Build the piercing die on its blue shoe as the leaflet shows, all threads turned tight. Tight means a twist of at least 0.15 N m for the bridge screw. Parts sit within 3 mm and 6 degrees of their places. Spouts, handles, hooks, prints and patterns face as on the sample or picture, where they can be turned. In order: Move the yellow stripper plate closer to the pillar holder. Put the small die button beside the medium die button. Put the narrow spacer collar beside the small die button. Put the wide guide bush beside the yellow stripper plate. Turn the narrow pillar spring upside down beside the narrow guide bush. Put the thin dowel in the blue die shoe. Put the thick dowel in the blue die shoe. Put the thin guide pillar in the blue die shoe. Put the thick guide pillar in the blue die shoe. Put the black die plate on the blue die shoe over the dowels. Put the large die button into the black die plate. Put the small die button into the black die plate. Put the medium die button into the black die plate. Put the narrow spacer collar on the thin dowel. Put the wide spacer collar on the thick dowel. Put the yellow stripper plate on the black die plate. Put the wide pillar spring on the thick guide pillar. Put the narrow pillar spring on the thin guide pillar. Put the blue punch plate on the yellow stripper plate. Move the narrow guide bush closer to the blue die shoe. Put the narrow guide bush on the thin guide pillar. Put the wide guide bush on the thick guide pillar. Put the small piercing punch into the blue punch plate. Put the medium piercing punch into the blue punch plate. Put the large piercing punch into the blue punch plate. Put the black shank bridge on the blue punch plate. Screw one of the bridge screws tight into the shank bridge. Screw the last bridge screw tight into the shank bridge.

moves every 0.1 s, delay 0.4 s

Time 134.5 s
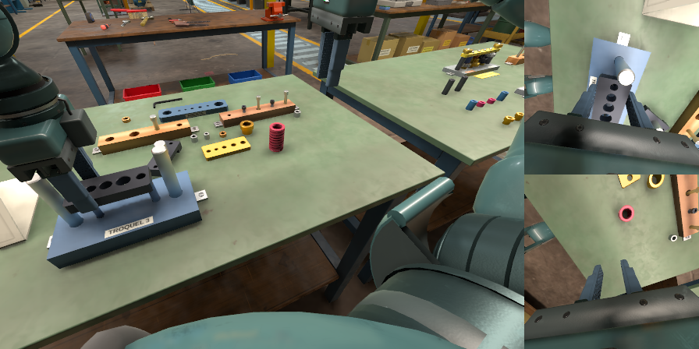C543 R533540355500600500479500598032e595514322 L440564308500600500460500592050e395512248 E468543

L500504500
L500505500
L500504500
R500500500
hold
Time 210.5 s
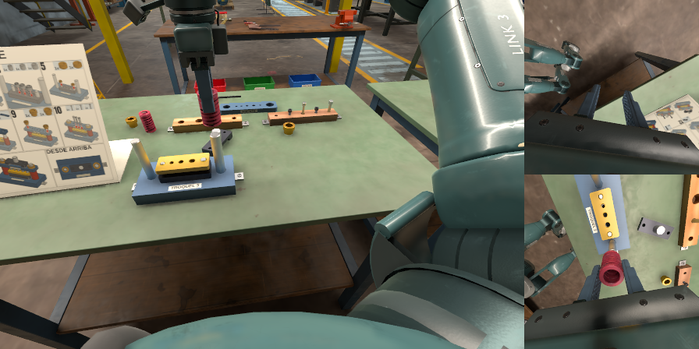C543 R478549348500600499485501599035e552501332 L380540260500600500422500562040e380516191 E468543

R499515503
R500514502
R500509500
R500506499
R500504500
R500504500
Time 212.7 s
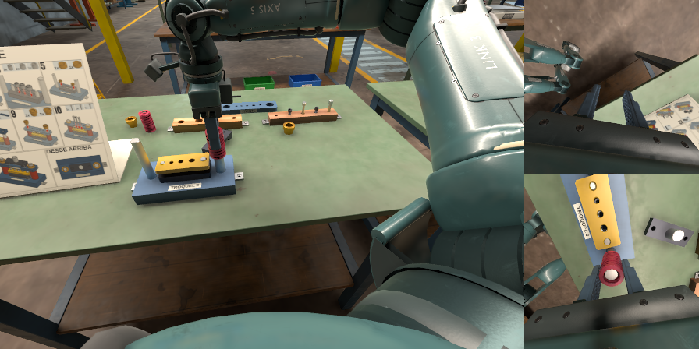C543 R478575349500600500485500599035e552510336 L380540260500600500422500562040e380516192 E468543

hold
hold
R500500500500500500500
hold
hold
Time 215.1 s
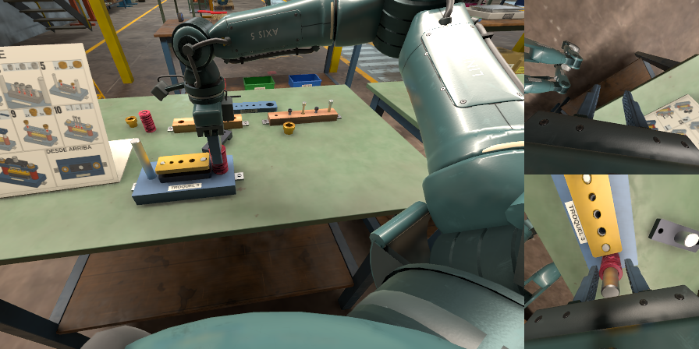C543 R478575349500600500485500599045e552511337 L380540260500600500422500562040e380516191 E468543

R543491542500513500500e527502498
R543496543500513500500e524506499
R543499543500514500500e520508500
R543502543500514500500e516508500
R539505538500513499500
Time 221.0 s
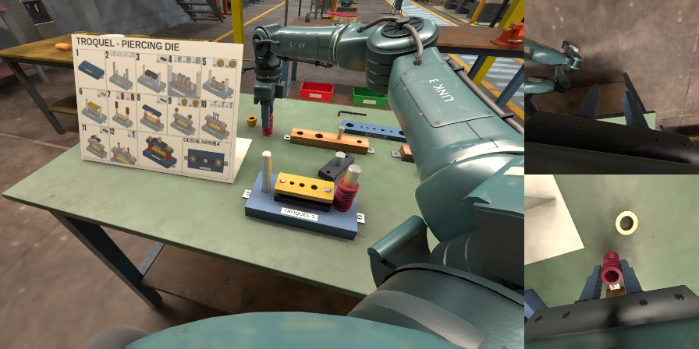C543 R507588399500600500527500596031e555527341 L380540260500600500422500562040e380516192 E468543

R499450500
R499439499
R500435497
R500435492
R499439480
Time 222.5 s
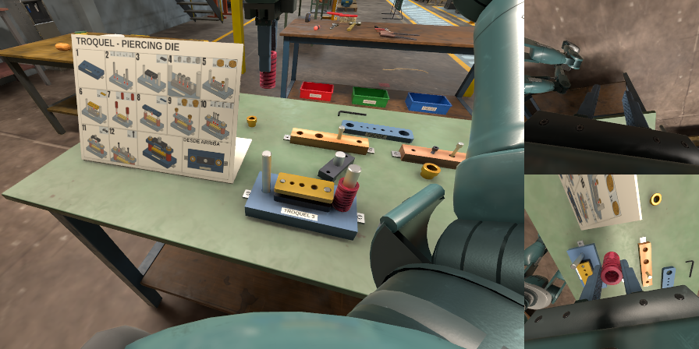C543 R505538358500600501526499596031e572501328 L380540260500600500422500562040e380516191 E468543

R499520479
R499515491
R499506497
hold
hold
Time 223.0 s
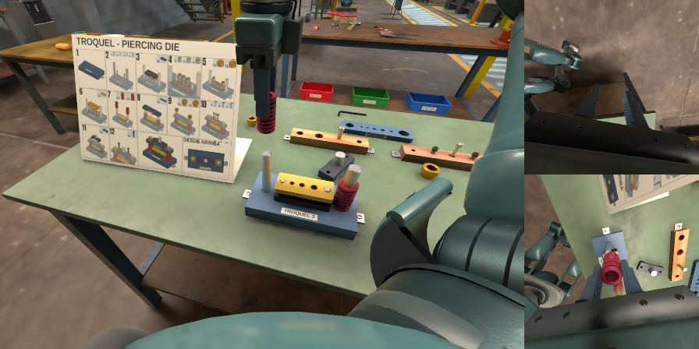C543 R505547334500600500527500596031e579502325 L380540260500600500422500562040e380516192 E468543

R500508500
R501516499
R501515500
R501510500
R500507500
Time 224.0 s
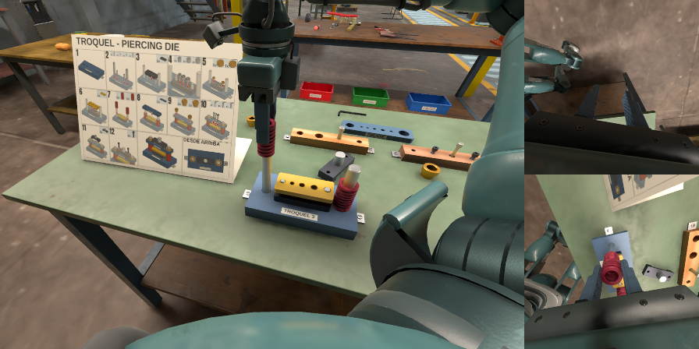C543 R505556333500600500527500596031e580505327 L380540260500600500422500562040e380516191 E468543

hold
R500508500
R500517500
R499525500e501505503
R499530500e500506504
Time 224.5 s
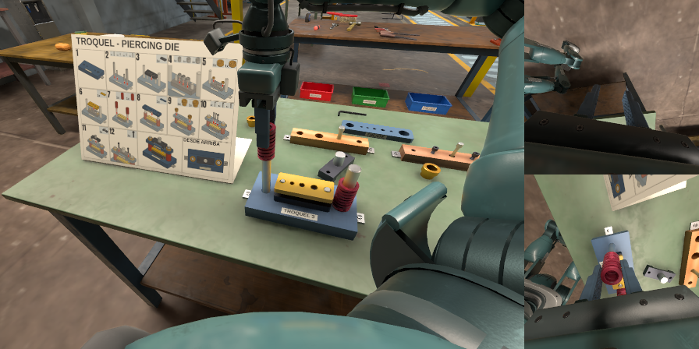C543 R505557333500600499527501596031e580506327 L380540260500600500422500562040e380516192 E468543

R500532500e499509505
R500531501
R500524500
R500517500
R500511500
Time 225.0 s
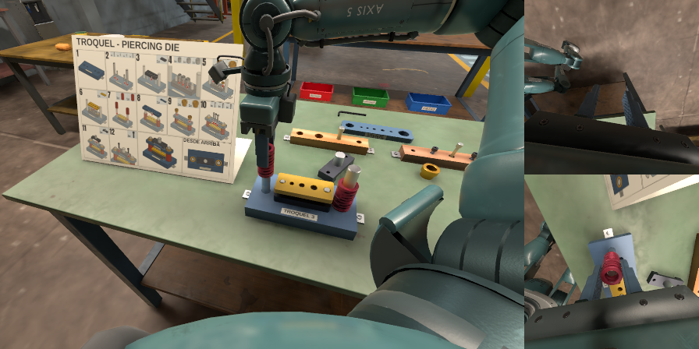C543 R505572333500600499527501596031e580510329 L380540260500600500422500562040e380516191 E468543

R500507500
hold
hold
hold
R500500500500500500510
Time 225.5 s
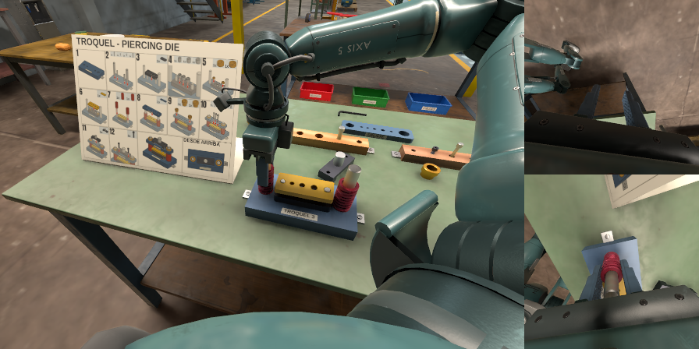C543 R505581333500600499527501596031e579513331 L380540260500600500422500562040e380516192 E468543

hold
hold
hold
hold
hold
hold
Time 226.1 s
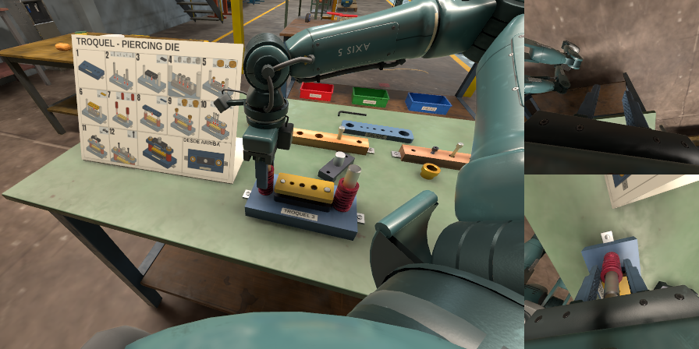C543 R505581333500600500527501596041e579513331 L380540260500600500422500562040e380516192 E468543

hold
R500499500
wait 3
R500486500
R501470500
R503456502e505485490
R509451506500500500528
R525465519
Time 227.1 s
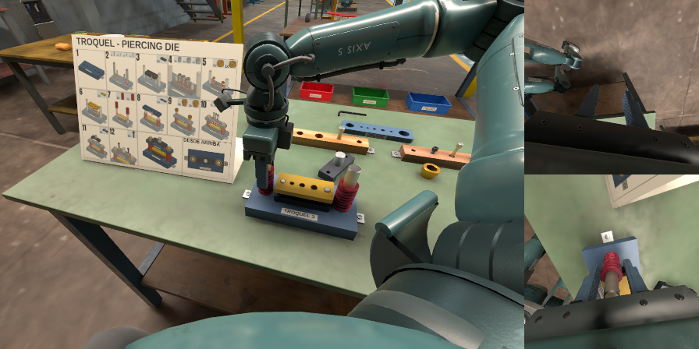C543 R505578332500600500527500596041e580512330 L380540260500600500422500562040e380516191 E468543

R541486533500501500500
R549501540
R550507541500501499500e530524489
R550510540e525522489
R550511540500501499500e521521490
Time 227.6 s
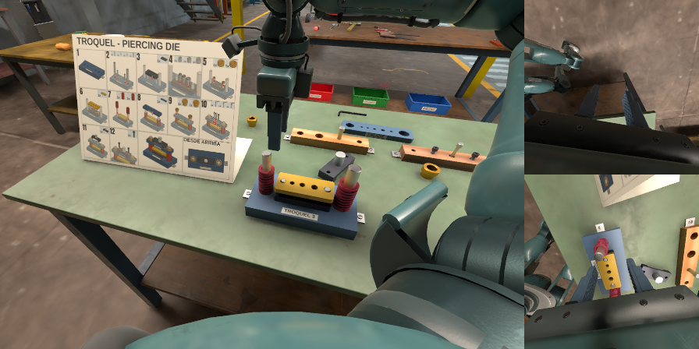C543 R515559341499600500527500596060e589512325 L380540260500600500422500562040e380516192 E468543

R550512540
R550513540500501499500
R550515540
R550515540500501499500
R549516540
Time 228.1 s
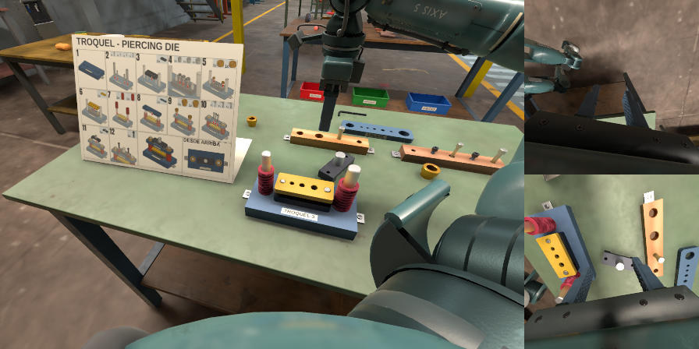C543 R542564363499600500529501596069e602525320 L380540260500600500422500562040e380516191 E468543

R549517540501501499500
R548520539
R546524537
R540529532501501499500
R531532526
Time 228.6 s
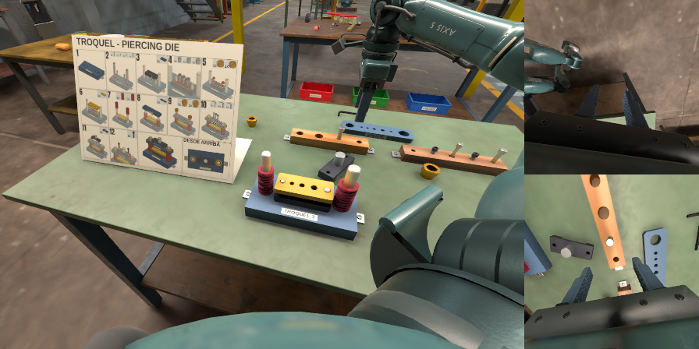C543 R569571385499600499531501595069e604530319 L380540260500600500422500562040e380516191 E468543

R519531516
R508526508
R502515503
R500505501
hold
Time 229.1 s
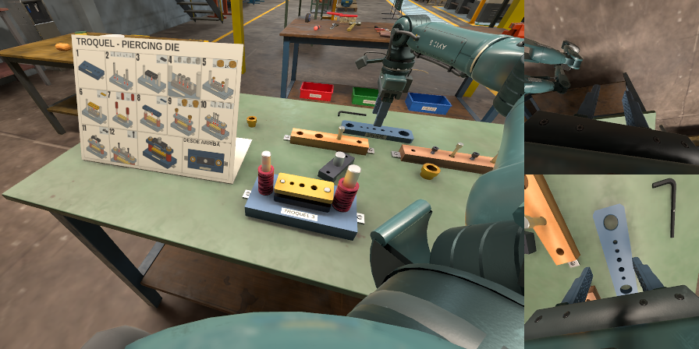C543 R588587400500600499532501595069e598531325 L380540260500600500422500562040e380516191 E468543

hold
R501505502
R501510503500499500500
R501513503
R501512501500499500474
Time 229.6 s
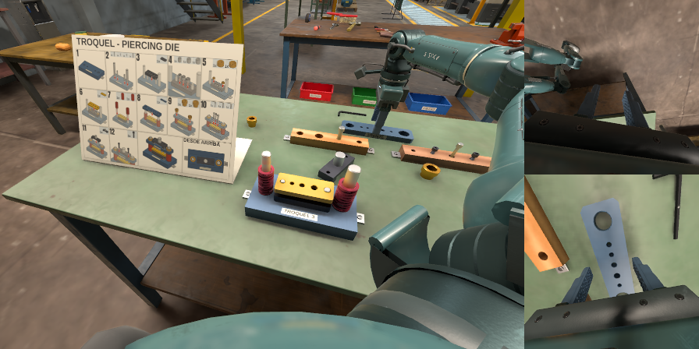C543 R589590401500600500532500595069e597532326 L380540260500600500422500562040e380516191 E468543

R500508500500500500500
R500503500
hold
hold
hold
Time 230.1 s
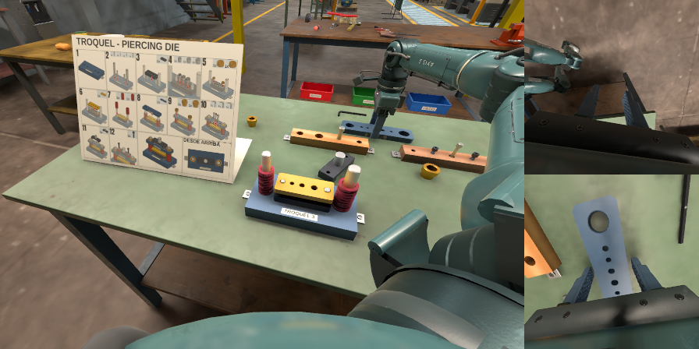C543 R589596401500600500531500595057e596534327 L380540260500600500422500562040e380516191 E468543

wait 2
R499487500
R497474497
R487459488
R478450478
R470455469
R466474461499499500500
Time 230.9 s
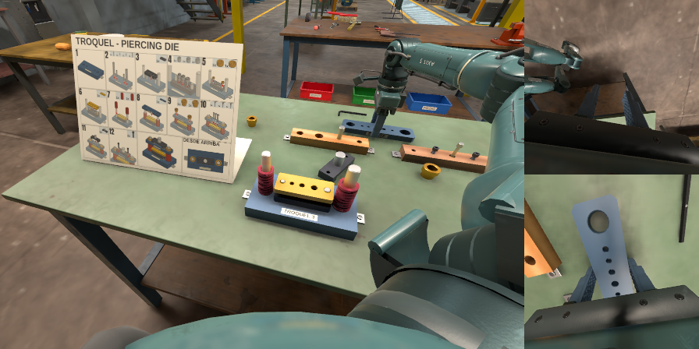C543 R589592401500600500531500595054e597533325 L379540260500600500422500562040e380516191 E468543

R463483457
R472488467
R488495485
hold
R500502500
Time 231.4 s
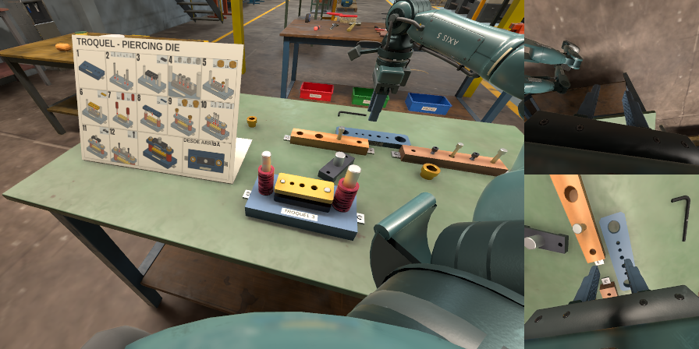C543 R573573383500600501530499595043e606533317 L380540260500600500422500562040e380516191 E468543

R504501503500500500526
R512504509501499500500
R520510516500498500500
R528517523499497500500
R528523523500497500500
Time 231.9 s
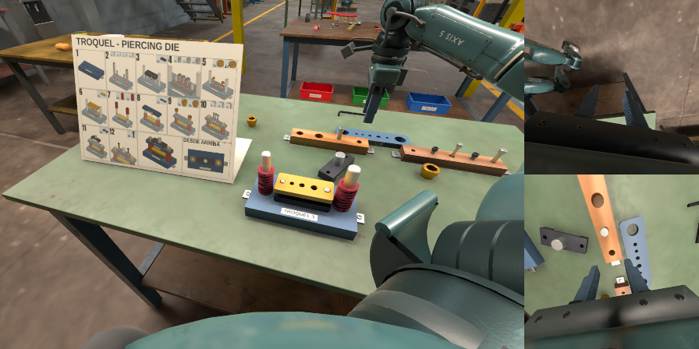C543 R570571380500600500530500595047e607534317 L380540260500600500422500562040e380516192 E468543

R521530516500497500500
R512532509
R505527504
R502518501
R500508500
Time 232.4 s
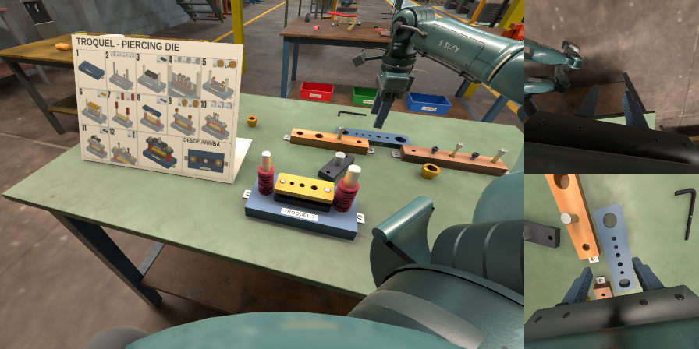C543 R583582390500600500525500597069e605534319 L380540260500600500422500562040e380516191 E468543

hold
hold
hold
hold
R499505501
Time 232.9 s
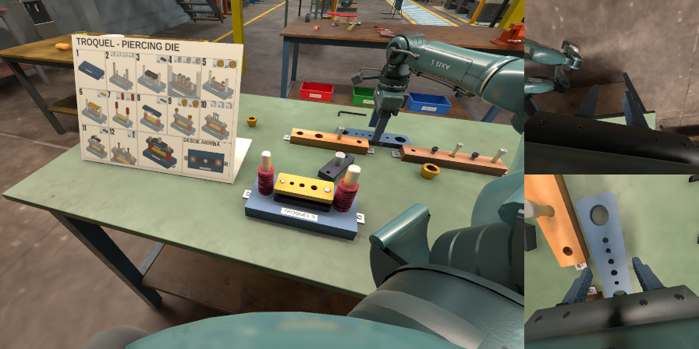C543 R584591392500600500525500597069e605536319 L380540260500600500422500562040e380516191 E468543

R497510502
R497513501
R499512500500500500474
R500507500
R500503500
hold
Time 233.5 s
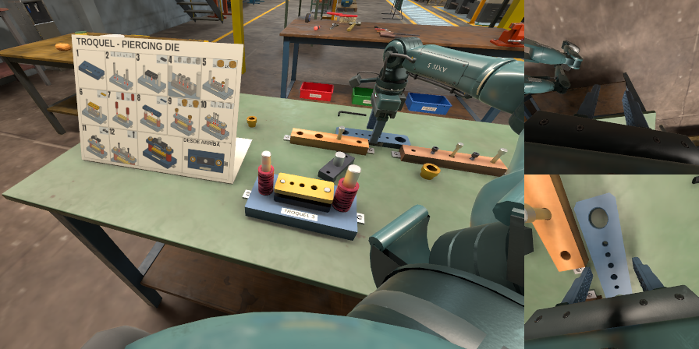C543 R583594392500600500525500597069e604536320 L380540260500600500422500562040e380516191 E468543

hold
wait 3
R500487501
R498472499
R490453493
R482442483
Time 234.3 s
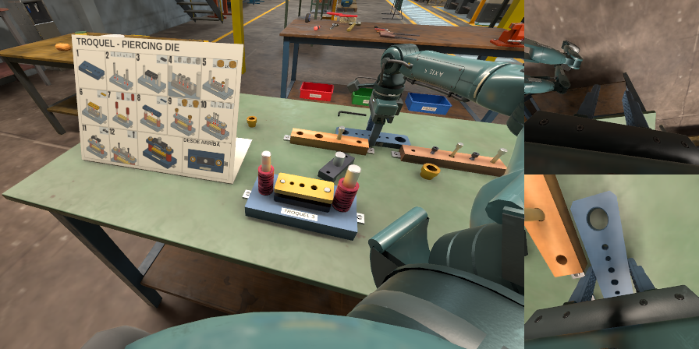C543 R583596392500600500525500597054e604537320 L380540260500600500422500562040e380516192 E468543

R472449472
R464462462
R459472456500501500500
R457476455
R456479454e501495497
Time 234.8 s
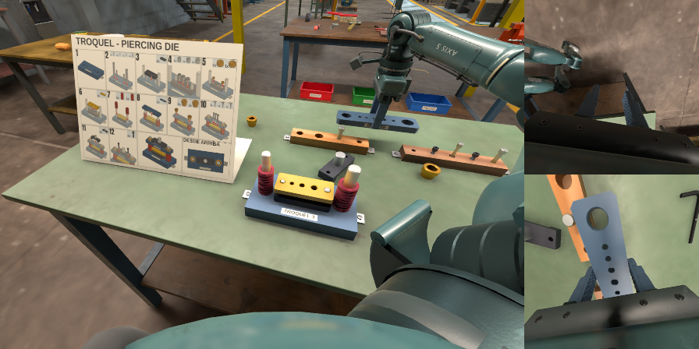C543 R576576385500600500525500597054e607535317 L380540260500600500422500562040e380516191 E468543

R455480454e500493500
R455481454e496490504
R455483453500500500500e493487507
R455485453e488482510
R456486454e484478512
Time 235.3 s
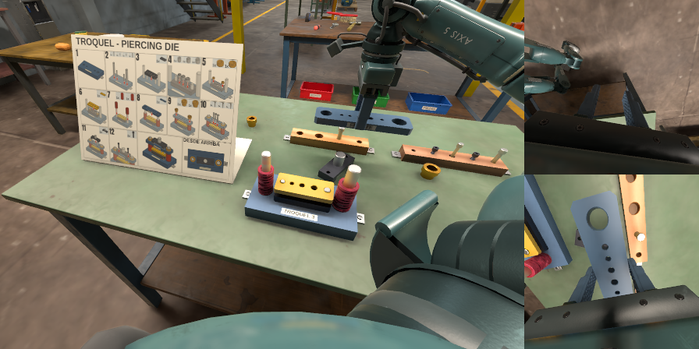C543 R553565360500600500526500596054e609534315 L380540260500600500422500562040e380516191 E468543

R459489457500501500500e481477513
R464494462e481477511
R475502473e486485508
R485507485e492495506
R493505493e498497502
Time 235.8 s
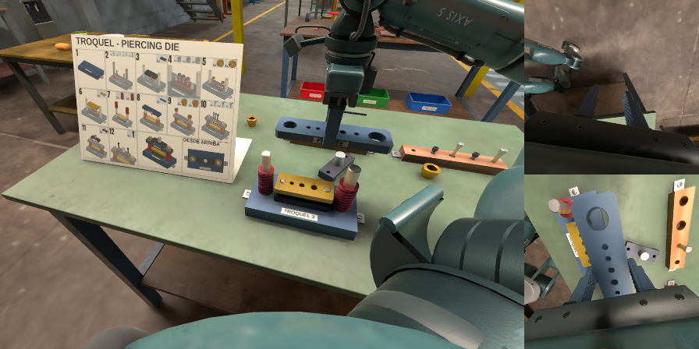C543 R530559335500600500527500596054e601525320 L380540260500600500422500562040e380516191 E468543

hold
hold
hold
hold
hold
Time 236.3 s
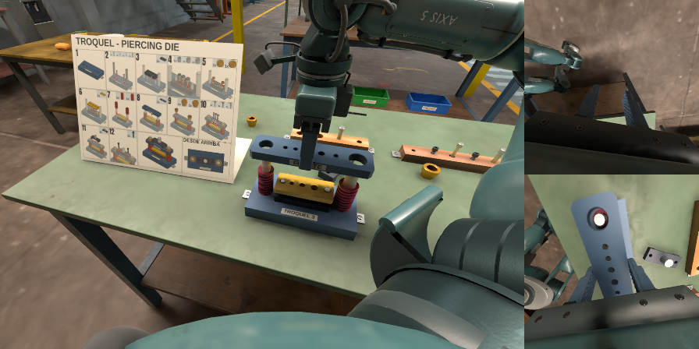C543 R523563327500600500527500596054e597521323 L380540260500600500422500562040e380516191 E468543

R500499500
R501501500
R501501500
R500501500
R500501500
R500501499
hold
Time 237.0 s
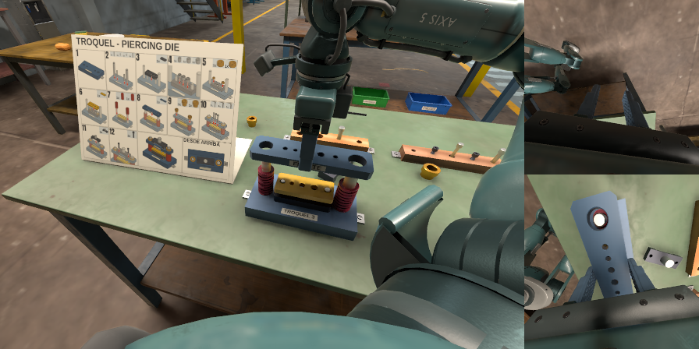C543 R523564327500600500527500596054e597521323 L380540260500600500422500562040e380516191 E468543

hold
R500496500
hold
R500497500
R500504499
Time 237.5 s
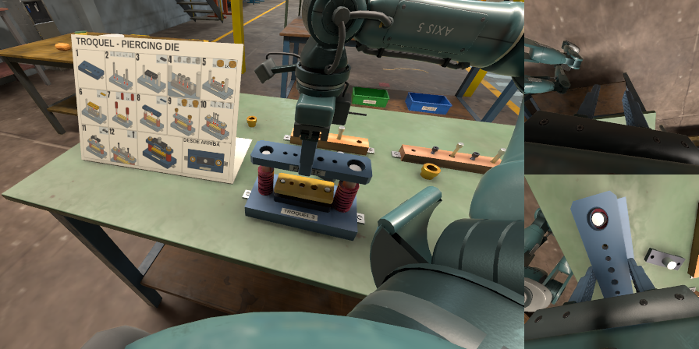C543 R523566327500600500527500596054e598522323 L380540260500600500422500562040e380516191 E468543

R500511499
R500513500
R500511500
R500504499
R500498499
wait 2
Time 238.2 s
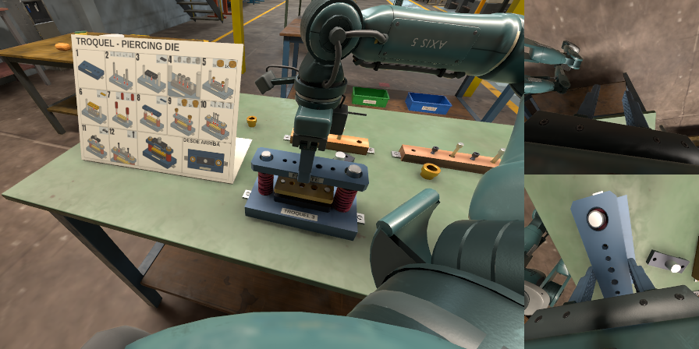C543 R523572328500600500527500596054e598525323 L380540260500600500422500562040e380516191 E468543

hold
R499497499
R499499499
R500503499500500500510
R501503499500500500508
hold
R500501500
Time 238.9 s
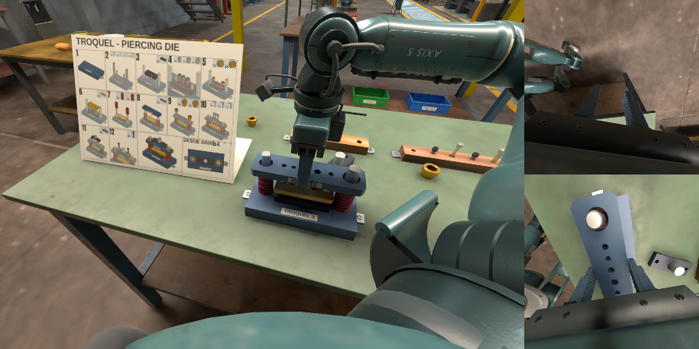C543 R523573327500600500527500596054e598525323 L380540260500600500422500562040e380516191 E468543

hold
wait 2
R500487500
R501475502
R503469512500501500500
R507471525500502500487e501492497
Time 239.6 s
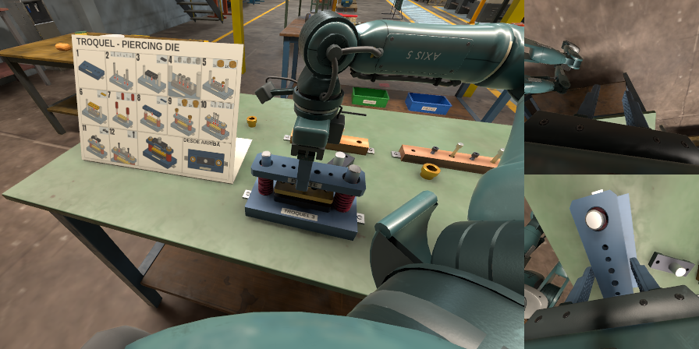C543 R523574327500600500527500596062e598525323 L380540260500600500422500562040e380516191 E468543

R511483541500502500500
R514496552500503500500
R515504557500504500500
R516507558500504499500
R516508558501504499500
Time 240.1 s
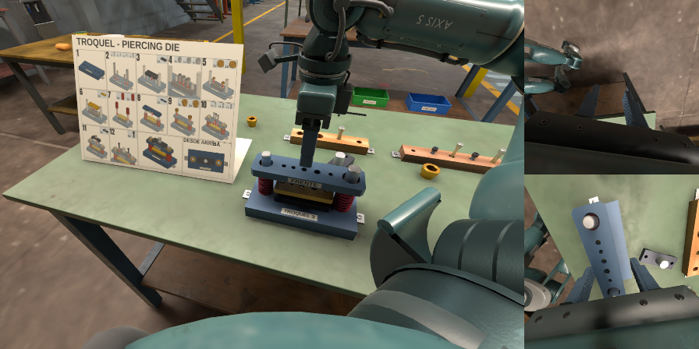C543 R525561335500600500529500596057e598522323 L380540260500600500422500562040e380516192 E468543

R515509558501504500500
R515510557501503500500e484495510
R515511557501503499500
R514512557501504499500
R514516555501504500500
